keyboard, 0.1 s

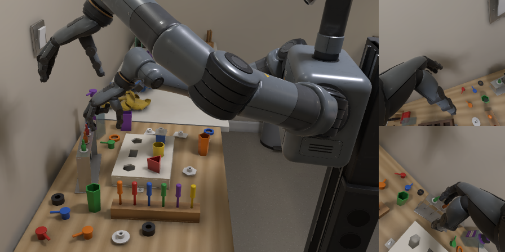R -225 543 1003, 0 100 0, -99 0 -17, 59, tips 17 9 124, 27 84 125, 6 84 125, -13 40 66. L -247 302 805, 0 100 0, 98 0 20, 96, tips 17 13 122, 29 -106 123, 6 -107 125, -18 -107 121. Base. Camera 764, 3 47 88, 100 -6 0

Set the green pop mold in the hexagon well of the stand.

R> a4 f6 s21
